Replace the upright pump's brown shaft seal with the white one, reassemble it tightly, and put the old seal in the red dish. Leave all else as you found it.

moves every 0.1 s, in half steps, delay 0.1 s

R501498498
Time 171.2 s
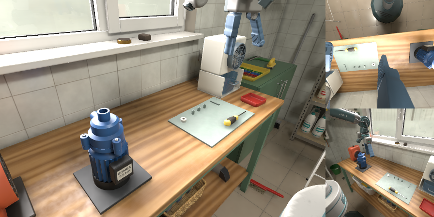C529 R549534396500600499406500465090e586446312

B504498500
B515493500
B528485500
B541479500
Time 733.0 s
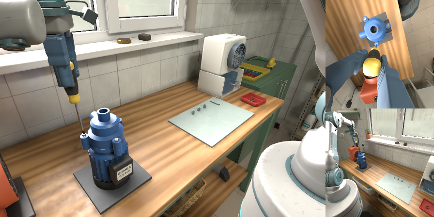C529 R446544351501600501501501400028e539464338

R488500510499620504500
R491500513499620504500
R494500516499618504500
R499500517499618504500
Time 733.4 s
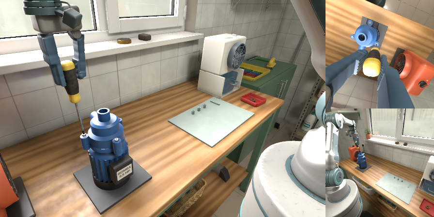C529 R443544354502600500418501443028e536466340

R503500518501620504500
R507500517501620504500
R511500516501620504500
R515500514501620502500
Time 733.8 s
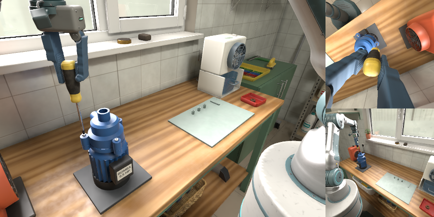C529 R443544358501600499401501515028e536466341

R516500512501620502500
R519500507502620499500
R520500503502618499500
R516500499502610499500
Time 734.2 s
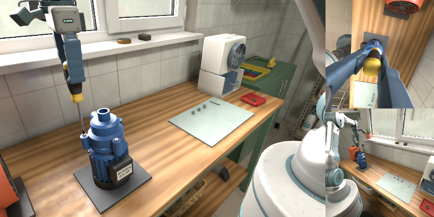C529 R447544360500600500457500590028e539464342

R512500497500572500500
R506500498500528500500
hold
hold
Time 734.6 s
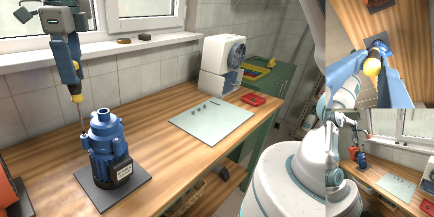C529 R448544360501600500487500599028e540463342

R501492498501492502500
R499486498501476502500
R491486498500436500500
R484490496500400500500
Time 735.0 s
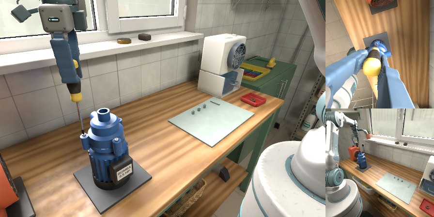C529 R447543360500600500475500597028e540463342

R483496492500380500500
R486496487500378500500
R492496481501378502500
R496496478499378502500
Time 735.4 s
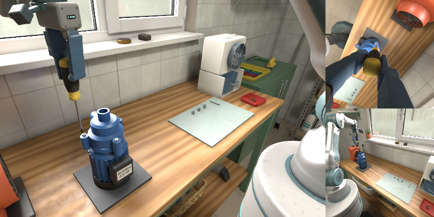C529 R443542358501600500410500545028e537466342

R502496479498378501500
R505496480499376498500
R509498481499376498500
R511498482500378500500
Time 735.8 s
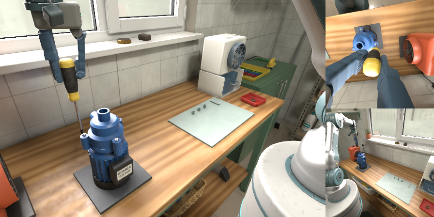C529 R443542354500600500409500458028e537465340

R516496485500378500500
R521496486499378498500
R522496489499376498500
R522498496499376498500
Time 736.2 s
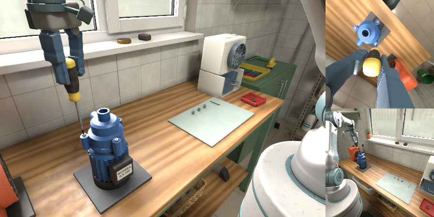C529 R446542351500600500476500403028e539463339

R523496501500378500500
R524496503502378499500
R521496508502376499500
R518496511501376498500
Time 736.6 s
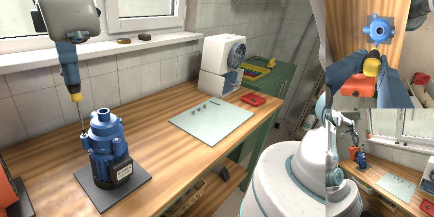C529 R450542352499600499561500420028e543461338

R515498514501378498500
R511498516502380499500
R506498515502388501500
R501498510502404501500
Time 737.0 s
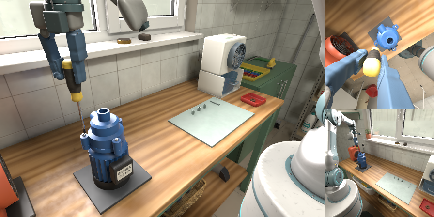C529 R452543355500600499600500496028e544460339

R499498504502442499500
R502498499502478499500
hold
R504496499501498502500
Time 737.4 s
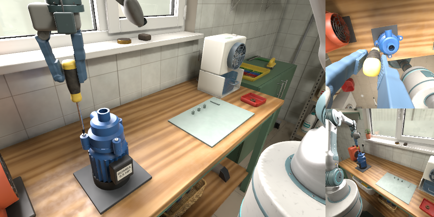C529 R451543356501600500595500531028e544460340

R504496499
hold
hold
R503502497
R503508497500502500500
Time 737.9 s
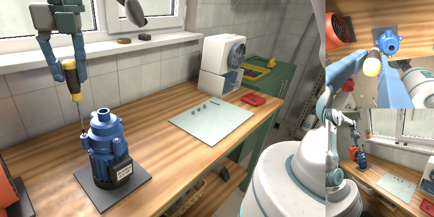C529 R451543356500600500595500532028e544460340

R503506495500516500500
R502500493500536500500
R502500485500572500500
R499500482498602501500
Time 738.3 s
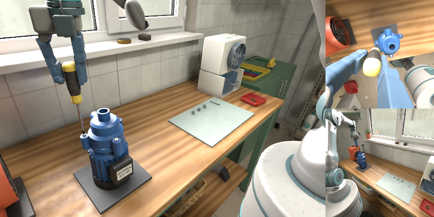C529 R451544355500600500599500514028e544460339

R494500481498616501500
R491500484496618501500
R488500487496618501500
R486500489497620503500
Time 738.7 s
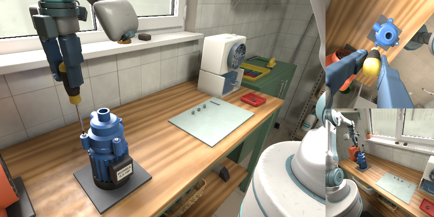C529 R450544352500600501583500445028e543461338

R486500494497620503500
R485500498497620503500
R485498505497620503500
R486498508497620503500
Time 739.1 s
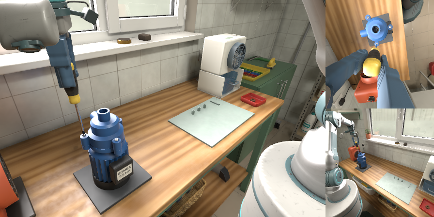C529 R446544351501600501501501400028e538464338

R489498512497618505500
R491500513499618504500
R496500514501620504500
R498500515501620504500
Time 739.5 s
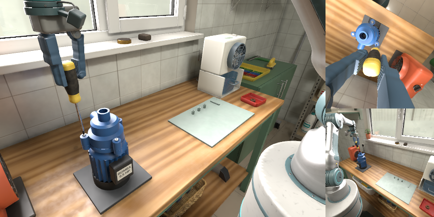C529 R443544354501600500432501426028e536466340

R503500518501618504500
R508500519501618504500
R511500516501620502500
R515500514501620502500
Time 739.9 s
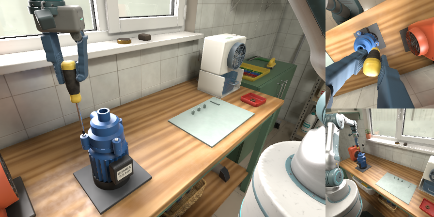C529 R443544357501600499400501504028e536466341

R517500509502618501500
R519500507502618501500
R518500503502620499500
R516500499500612500500
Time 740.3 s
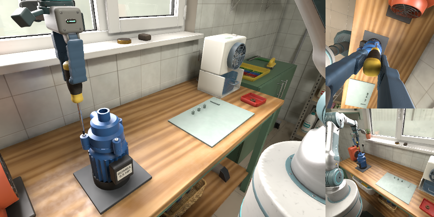C529 R446544360500600500447500585028e539464342

R512500497500570500500
R505500496500526500500
R501500498500504500500
hold
